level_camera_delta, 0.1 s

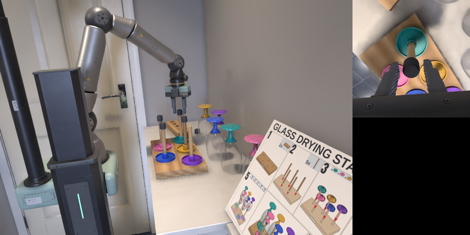R -8 309 1153, 0 100 0, 93 0 -36, 37. Base. Camera 489, -2 28 96, 100 8 0

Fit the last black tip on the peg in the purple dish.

R500497500
